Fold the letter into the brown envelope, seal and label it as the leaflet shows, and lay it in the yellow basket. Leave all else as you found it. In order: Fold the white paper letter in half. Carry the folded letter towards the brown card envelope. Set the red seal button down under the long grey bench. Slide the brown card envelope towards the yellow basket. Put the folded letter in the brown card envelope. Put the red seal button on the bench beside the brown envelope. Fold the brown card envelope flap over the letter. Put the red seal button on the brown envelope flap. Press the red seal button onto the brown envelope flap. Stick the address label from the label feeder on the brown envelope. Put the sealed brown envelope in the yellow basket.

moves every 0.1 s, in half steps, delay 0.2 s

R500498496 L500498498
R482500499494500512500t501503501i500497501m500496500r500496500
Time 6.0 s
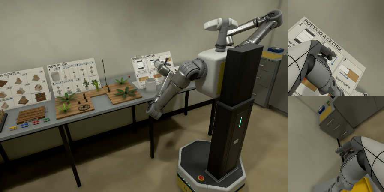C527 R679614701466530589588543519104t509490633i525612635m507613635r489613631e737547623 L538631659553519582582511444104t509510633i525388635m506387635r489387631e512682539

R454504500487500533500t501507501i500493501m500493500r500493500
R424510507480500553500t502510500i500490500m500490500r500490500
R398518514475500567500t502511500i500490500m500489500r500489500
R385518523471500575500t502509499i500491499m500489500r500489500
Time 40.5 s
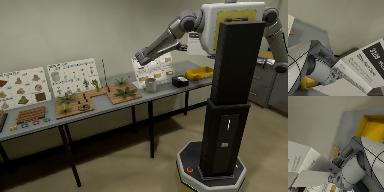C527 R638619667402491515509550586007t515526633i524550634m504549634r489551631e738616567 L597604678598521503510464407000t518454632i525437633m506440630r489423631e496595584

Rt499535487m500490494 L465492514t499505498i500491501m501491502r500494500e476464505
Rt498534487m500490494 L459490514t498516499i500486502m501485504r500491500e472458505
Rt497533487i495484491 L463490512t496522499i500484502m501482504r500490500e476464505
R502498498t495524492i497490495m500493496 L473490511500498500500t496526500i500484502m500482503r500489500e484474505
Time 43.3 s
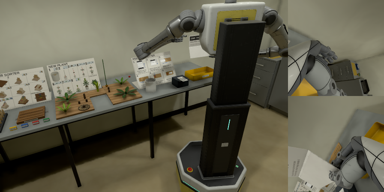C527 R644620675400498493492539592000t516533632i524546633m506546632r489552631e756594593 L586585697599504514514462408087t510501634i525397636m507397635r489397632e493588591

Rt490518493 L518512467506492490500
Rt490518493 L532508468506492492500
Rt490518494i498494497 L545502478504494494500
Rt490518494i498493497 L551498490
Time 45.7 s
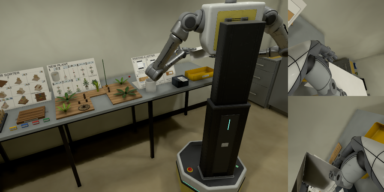C527 R645620675400498493492539592000t516533632i523547633m506546631r489552631e756594593 L602607668598497519517466408087t510500634i525397636m507397635r489397632e514616559

Rt490519493i498499500 Lt500501500
Rt490518493i498494497 L498498498
Rt490518494i498492496m499494496
Rt490518494i498491496 L498498498
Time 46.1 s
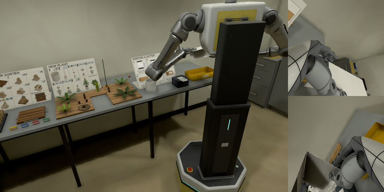C527 R645620675400498493492539592000t516534632i523548633m506546632r489552631e756594593 L602607668598497519517466408086t510500634i525397636m507397635r489397632e514616559

Rt490518494
Rt490518493i498494497
Rt490519493i498500500m499493496
Rt490519493 L500504496502498494500t501496500i500503500m500504500r500503500
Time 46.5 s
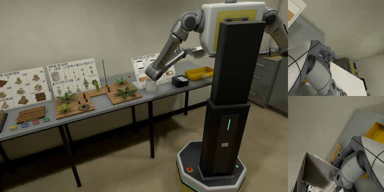C527 R645620675400498493492539592000t516533632i525546633m506546631r489552631e756594593 L602607668598497519517466408087t510501634i525397636m507397635r489397632e513615559

Rt490519493i499498499 L498516492507492484500t501495500i500504500m500505500r500504500
Rt490518494i498493497 L498518490507490484500t501495500i500504500m500505500r500504500
Rt490518494i497492496 L500508492504494490500t501495500i500504500m500505500r500504500
Rt490518494i498493497 L500502498t501495500i500504500m500505500r500504500
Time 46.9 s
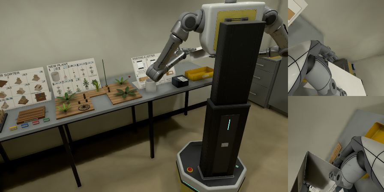C527 R645620675400498493492539592000t516534632i524548634m506546631r489552631e756594593 L601608668597492521517467407081t511498634i525400636m507400635r489399632e516617556

Rt490518494i498493497 L500500502t501495500i500504500m500505500r500504500
Rt490518494i498491496 Lt501495500i500504500m500505500r500504500
Rt490519493i498496498 L498496500t501495500i500504500m500505500r500505500
Rt490519493 Lt501495500i500504500m500505500r500505500
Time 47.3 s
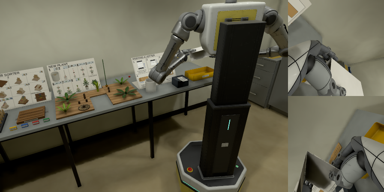C527 R645620675400498493492539592000t516533632i524547633m506546631r489552631e756594593 L602609667596487524518468407070t512492634i525405636m507406635r489404632e519619553

Rt490519493i498499499 L500498500t501495500i500504500m500505500r500505500
Rt490519493i498496498 L500498500i500505500m500505500r500505500
Rt490519493 Lt501496501i500505500m500505500r500505500
Rt490519493i498494497 L498498500t501496501i500505500m500505500r500505500
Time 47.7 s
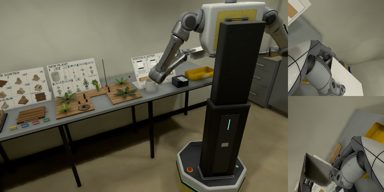C527 R645620675400498493492539592000t516533632i524546633m506546631r489552631e756594593 L601609668596487524519468407059t513487634i525409636m507412635r489410632e519619554

Rt490519493 Li500505500m500505500r500505500
Rt490519493i499493496 Lt501496500i500505500m500505500r500505500
Rt490519493i499491495 L500498500t501495500i500505500m500505500r500505500
Rt490519493i499491495 Li500505500m500505500r500505500
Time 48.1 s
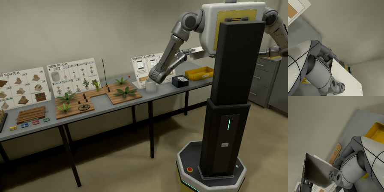C527 R645620675400498493492539592000t516533632i521546632m506545631r489552631e756594593 L601609668596487524518468407049t513482634i525415636m507418635r489416632e519619554

Rt490519493i498498499 Lt501495500i500506500m500505500r500506500
Rt490519493i499495498 L498498500t501495500i500506500m500505500r500506500
Rt490519493i499490495 Lt501495500i500506500m500505500r500506500
Rt490518494i498491496m499494496 L498498500t501495500i500499500m500505500r500506500
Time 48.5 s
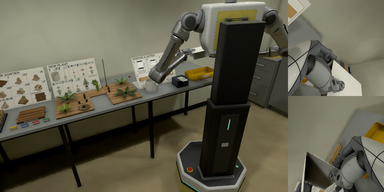C527 R645620675400498493492539592000t516533632i522547633m506545631r489552631e756594593 L601609669596487524518468407039t514478635i525421636m507424635r489422632e519619554

Rt490518494i498494497 Lt501494500i500498500m500505500r500506500
Rt490518493i498493496 L500498500t501494500m500503500r500506500
Rt490519493i498496498 L500498500t500494498i500506499m500502499r500503500
Rt490519493i499495497m499495497 L500502498t501486496i499512498m500504498
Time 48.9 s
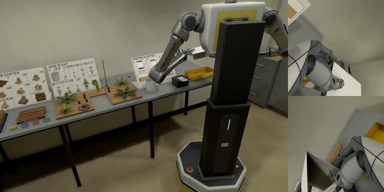C527 R645620675400498493492539592000t516533632i524546633m506546631r489552631e756594593 L601609669596487524518468407030t515473635i525423636m507429636r489430632e519619555

Rt490520493i499491495 L500508496t502478492i499516496m500506497
Rt490519493i499494497 L502510496t502478492i499513496m500507497
Rt490520493i499497498m499494496 L502510496t500487496m500507498
Rt490519494m499493496 L500508494t497500501i500505499m500502500r500503500
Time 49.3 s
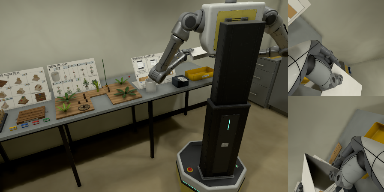C527 R645620675400498493492539592000t516533632i523545632m506546631r489552631e756594593 L601610669596487524518468407011t517460632i524433634m507433634r489433632e519619555

Rt490522492i498497499m499492495 L500508494t497497499i499507498m500503499
Rt490526490i497492497 Lt498492497i499509497m499504499
Rt491529488i496489495m499491494 Lt499487494i499510496m499504498
Rt491528488m499490493 L502498498t499484493i499512496m500505498
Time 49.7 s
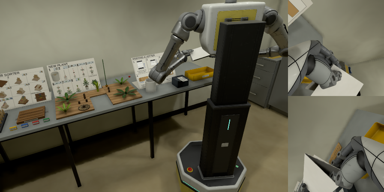C527 R645620675400498492492539592000t516534632i524547633m506546631r489552631e756594593 L601612669596487524519468407003t518456631i524436633m507437633r489435632e519619554

Rt491529488i497493496 Lt499481491i498513495m500506497
Rt491529488i497492496m499489493 L502498498t499480491i498514494m500507497
Rt491528488i497493496 Lt499478490i498517493m499510496r500501500
Rt491528488i497494497 Lt499478490r500503500
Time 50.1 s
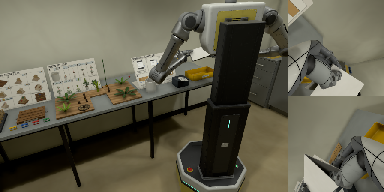C527 R645620675400498492492539592000t516534632i524546633m506546631r489552631e756594593 L602612669596487524519467407001t518454630i524437633m507437633r489436632e519619554

R498498498t495515495i499497498m499494496 Lt499478490i498518493r500504500
R500498500t500500501i499500500m500499500 Lt499477490m500511496
R504500502t500499500m500501500r500501500 Lt499477489i497518493r500507497
R508500504i501501501 Lt499476488m500512495r500507497
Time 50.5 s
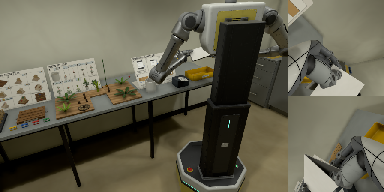C527 R645620675400498492492538592000t516534632i525546633m506546631r489552631e756594593 L602612669596487524519467407000t518454631i525438633m506438633r489438632e519619554

R514500505t500501499m500501500r500502500 Lt498478490i497516494m499511495
R524500505t500501499i501502500m500502500r500502500 Lt496485494i498511495m499508496r500504498
R534500506t500498499i502507501m500506500r500506500 Lt496485494
R542500508t499494500i502514502m500514502r500512500 Lt496484493r500503499
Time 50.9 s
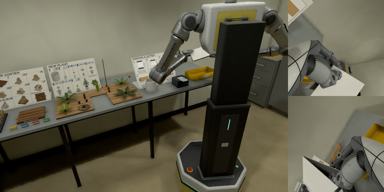C527 R647621676400498492492539592001t515530633i525548633m506547631r489553631e757592594 L602612669596487524519467407000t518455631i525439634m507439634r489440631e520619554

R552502509t498489501i503523503m500516502r500515500 Lt496483493i498512496m500508496r500501500
R564502509t497485501i501521501m500518502r500518501 Lt496483493
R562500509i500518500m500516502r500511500 Lt495485494r500502499
R554500507t499496501i498512500m500514502r500510500 Lt495485494
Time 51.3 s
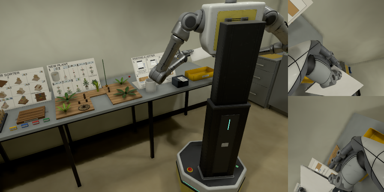C527 R656621678400498493493539592018t514525633i527558635m506560633r489564631e762585596 L602612669596487524519468407000t518454631i524440633m506441633r489442631e520619554

R534498504t500502501 Lt495485494
R514498501t501504501 Lt495484494r500501500
Rt501504500 Lt494484494
Rt501503500 Lt494484493m500507497
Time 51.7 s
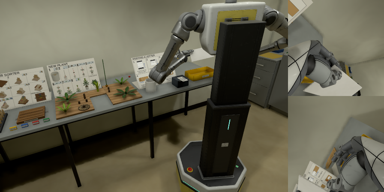C527 R667622680400498493493539592046t513515634i525577636m506577635r489578631e766575597 L602612669596487524519468407000t518455632i523440634m506442633r489443630e520619554

Rt501503500 Lt494484493i499512495
Rt500503500 Lt493484493r500502499
Rt500503500 Lt493484493
R496498498 Lt493484493
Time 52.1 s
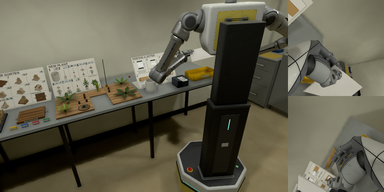C527 R667622680400498493492539592043t513519634i525578636m506578635r489579631e766575598 L602612669596487524519468407000t518455632i524440634m506442633r489443630e520619554

Rt500502500 Lt493484493
Lt493484493
Lt493484493
Lt493484493
Lt503486495r500492500
